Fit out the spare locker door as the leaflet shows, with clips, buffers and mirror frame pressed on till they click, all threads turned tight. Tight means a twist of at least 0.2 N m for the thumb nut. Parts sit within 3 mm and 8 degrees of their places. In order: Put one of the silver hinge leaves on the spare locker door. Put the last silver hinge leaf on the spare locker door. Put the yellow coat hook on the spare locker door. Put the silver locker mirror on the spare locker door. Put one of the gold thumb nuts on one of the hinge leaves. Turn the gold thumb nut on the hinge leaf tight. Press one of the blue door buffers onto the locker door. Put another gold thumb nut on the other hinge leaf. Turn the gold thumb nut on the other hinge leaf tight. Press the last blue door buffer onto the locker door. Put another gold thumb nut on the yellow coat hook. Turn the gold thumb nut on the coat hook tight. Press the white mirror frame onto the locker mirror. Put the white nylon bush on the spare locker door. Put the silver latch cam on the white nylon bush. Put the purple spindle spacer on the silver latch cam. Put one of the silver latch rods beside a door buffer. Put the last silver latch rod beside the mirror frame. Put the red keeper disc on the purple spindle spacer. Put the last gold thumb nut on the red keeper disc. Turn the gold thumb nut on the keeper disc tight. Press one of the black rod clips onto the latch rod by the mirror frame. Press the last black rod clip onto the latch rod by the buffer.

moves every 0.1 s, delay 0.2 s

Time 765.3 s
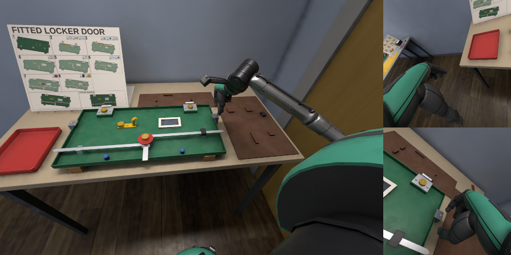C545 R533591382500600501488499599024t515520624i515574625m507544574r490541566l479539559e599562303 L369556261500600500576500435096t515512623i521394624m504394625r487393622l472396602e396520160 E470540

R548499521500497500500
R549500521500498500500
R549500521500498500500
R548500520500497500500
R548500520500497500500
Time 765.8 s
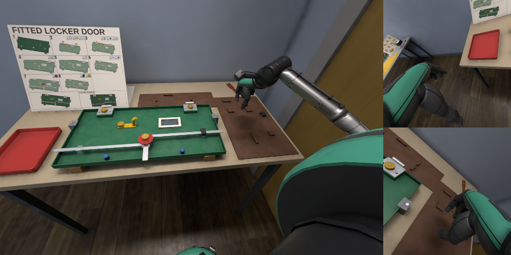C545 R559590393499600500483500599024t515520624i515574625m507544574r490541566l479539559e606558297 L369556261500600500576500435096t515512623i521394624m504394625r487393622l472396602e396520160 E470540

R549500521500497500500
R548500521
R547504520501498499500
R543512518501497499500
R531526513500497499500
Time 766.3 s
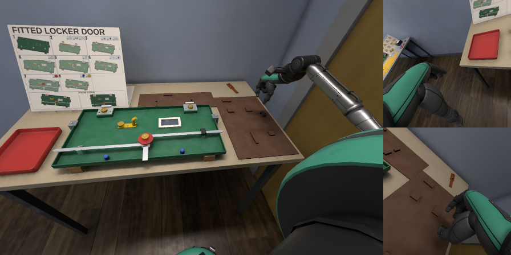C545 R585591404499600500478500598024t515520624i515574625m507544574r490541566l479539559e606556298 L369556261500600500576500435096t515512623i521394624m504394625r487393622l472396602e396520160 E470540

R518535508500498499500
R508533504
R502523501501499500500
R499512499
hold
